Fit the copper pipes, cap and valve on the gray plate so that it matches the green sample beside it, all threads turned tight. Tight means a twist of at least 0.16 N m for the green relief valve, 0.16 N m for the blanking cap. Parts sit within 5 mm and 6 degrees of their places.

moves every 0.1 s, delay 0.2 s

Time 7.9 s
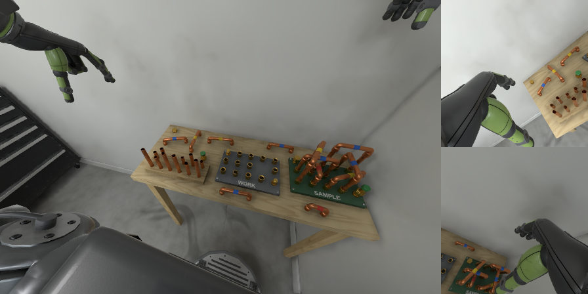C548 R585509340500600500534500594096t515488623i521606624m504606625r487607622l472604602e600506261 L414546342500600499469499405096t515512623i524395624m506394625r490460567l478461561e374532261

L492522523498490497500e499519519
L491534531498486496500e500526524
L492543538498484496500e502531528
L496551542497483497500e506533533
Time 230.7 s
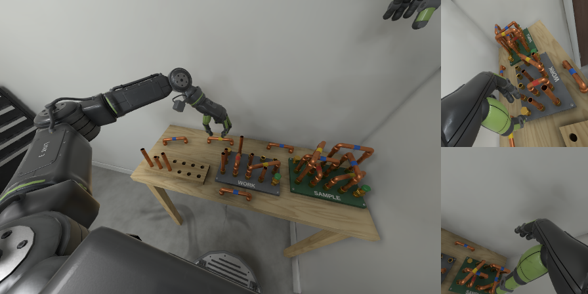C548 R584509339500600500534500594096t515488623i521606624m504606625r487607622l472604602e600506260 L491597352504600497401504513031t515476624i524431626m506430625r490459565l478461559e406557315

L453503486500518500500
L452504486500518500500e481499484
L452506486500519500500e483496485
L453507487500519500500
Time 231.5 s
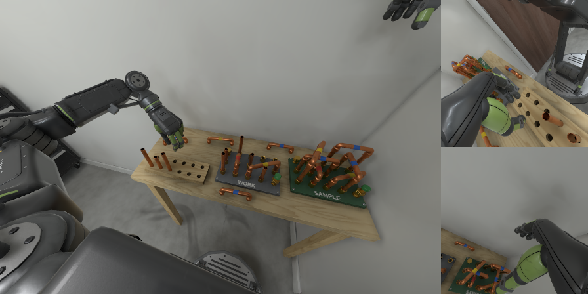C548 R584509340500600500534500594096t515488623i521606624m504606625r487607622l472604602e600506260 L450602341503600496422505562031t515476624i524431626m506430625r490460566l479461559e389558301

L489508495500505500500
L496503497
hold
L501499499
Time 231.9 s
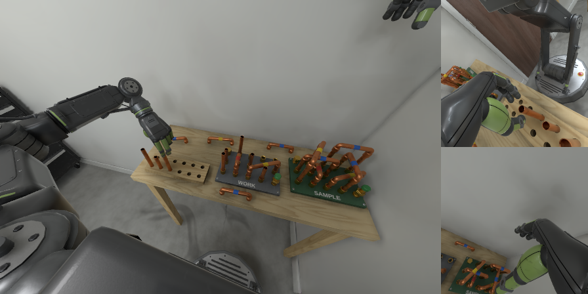C548 R584509340500600500534500594096t515488623i521606624m504606625r487607622l472604602e600506260 L444606339503600496428505569031t515476624i524431626m506430625r490460566l479461559e388558299

hold
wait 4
L502508498501500501500t500496500i500505500m500504500
L502516498
L502516498t500496501i500506500m500504501
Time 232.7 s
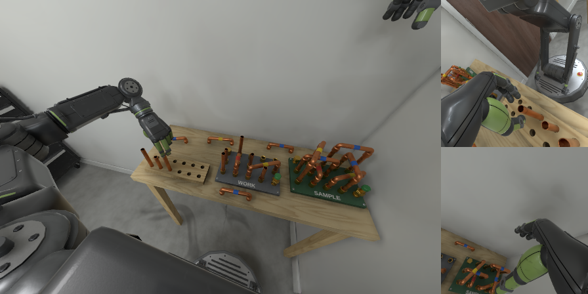C548 R584509340500600500534500594096t515488623i521606624m504606625r487607622l472604602e600506260 L444606339503600496428505569031t515476624i524431626m506430625r490460566l479461559e388558298

L501511498t500496501i500506500m500504501
L500505498t500495500i500506500m500505500
L500501499t500493500i500506500m500506500
L501499499t500493500i500506500m500506500
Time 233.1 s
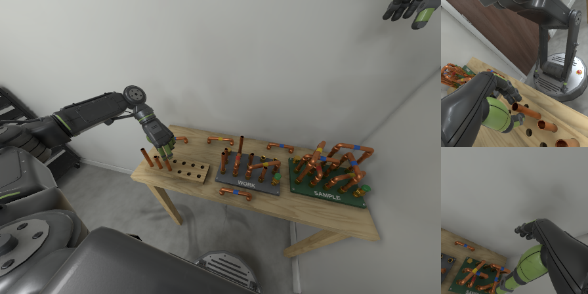C548 R584509340500600500534500594096t515488623i521606624m504606625r487607622l472604602e600506260 L444613339502600497428504569020t515472625i524438626m506435626r490460566l479461559e388560299

Lt500497500i500506500m500505500
Lt500500499i499501499m500506499
Lt501491497i499504498m500503498
Lt502483494i498506497m500504497r500500497l500500498
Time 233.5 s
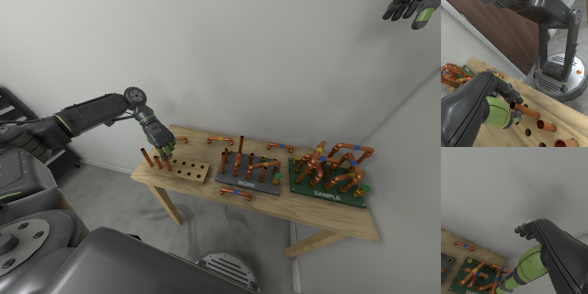C548 R584509340500600500534500594096t515488623i521606624m504606625r487607622l472604602e600506260 L444613339502600497428504569009t515467625i525443626m506441626r490460566l479461559e388560299

Lt502483495
Lt501485496i498507498m500505498r500500497l501500497
Lt501487496r500500497
Lr500500497l501500498
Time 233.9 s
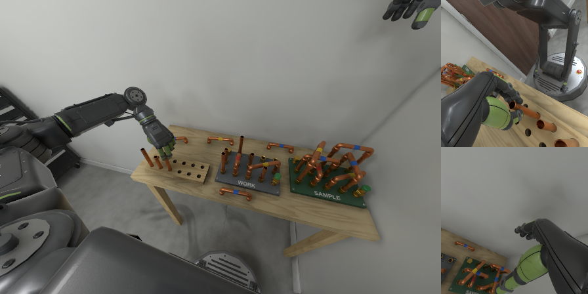C548 R584509340500600500534500594096t515488623i521606624m504606625r487607622l472604602e600506260 L444613339502600497428504569007t515465624i524443626m506442625r490460564l479461558e388560299

Lr500500497l500500498
L500496499
L500486499t502487496r500499497l500500498
L502475499
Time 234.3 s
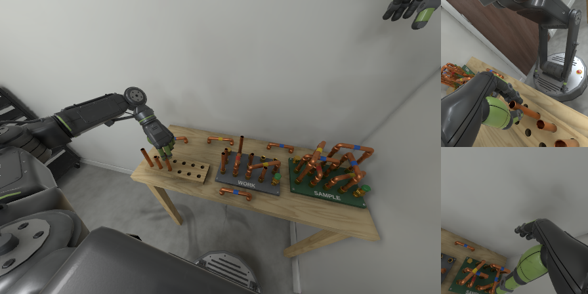C548 R584509340500600500534500594096t515488623i521606624m504606625r487607622l472604602e600506260 L444613339502600497428504569007t514465624i524443626m506441626r490460560l479460555e388560299

L511468500500497500500i499508497m500507497l500499498
L522464502500493500500t502486496r499499498
L532465504500490500500t502484495i498509497
L539467506500488500500t502482494i497509497m499508496r500499499l500499499e514490517
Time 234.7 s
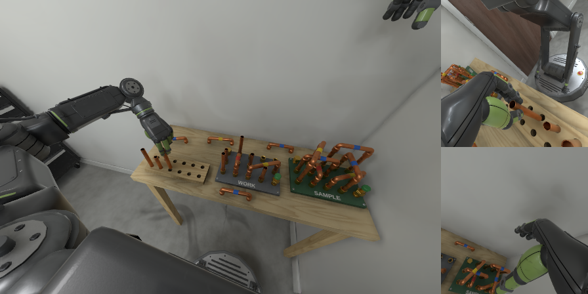C548 R584509339500600500534500594096t515488623i521606624m504606625r487607622l472604602e601506260 L446604340502600497426504568007t515465624i524443626m506442626r491459558l479460553e388558299

L542468507500487500500m499509496r500498499e517490518
L544470507500486500500i498510496l500499499
L545473507500485500500
L545475507501485500500
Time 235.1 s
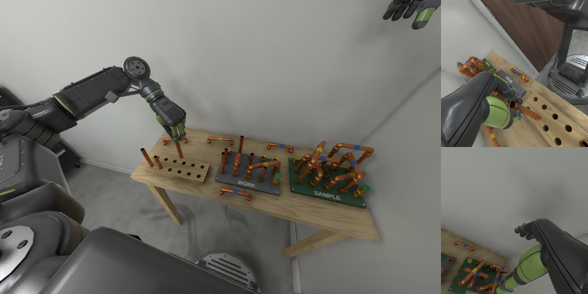C548 R584509340500600500534500594096t515488623i521606624m504606625r487607622l472604602e600506260 L464589343502600497414503552007t515465625i524443626m506442625r490457556l478459551e396554308

L546476508501485499500
L548478508500485499500e526490518
L549481508500484500500e529487518
L549484508501484500500e529487516
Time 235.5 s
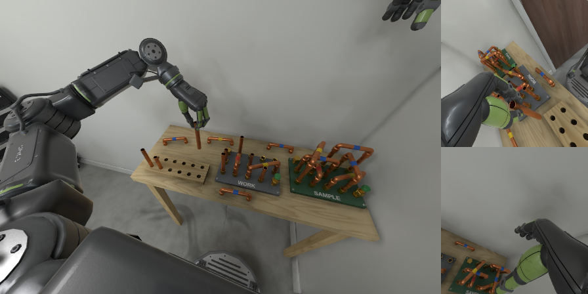C548 R584509339500600500534500594096t515488623i521606624m504606625r487607622l472604602e600507260 L481580347502600498406503534006t514465625i524444626m506442625r490457556l478458551e403552314

L549488508501484500500e531489515
L550491508500483499500e533489514
L550498508500483499500
L549505509501484500500
